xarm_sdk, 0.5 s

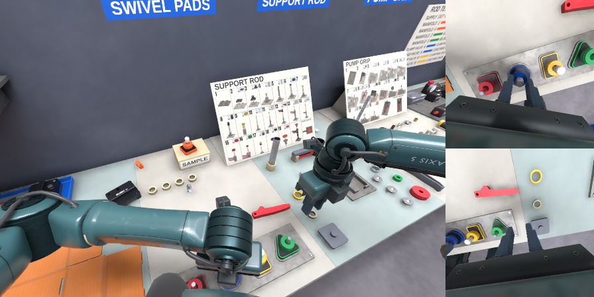R 338 -300 109, 0 0 -100, 18 -98 0, 26. L 268 -71 63, 13 -5 -99, -34 -94 0, 26. Base. Camera 112 -20 540, 74 -18 -65, -23 -97 0
right.set_servo_cartesian([338.3, -300.2, 109.0, 179.9, 0.2, 10.6])
right.set_gripper_position(198)
left.set_servo_cartesian([268.4, -70.5, 63.5, 180.0, -8.1, -19.8])
left.set_gripper_position(199)
base.move(0.0, 0.0, 0.0)

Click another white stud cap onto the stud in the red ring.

right.set_servo_cartesian([338.4, -300.2, 108.7, 179.9, 0.2, 10.6])
left.set_servo_cartesian([251.6, -18.7, 92.1, 179.6, -3.8, -17.2])
base.move(0.0, 0.1, 0.0)
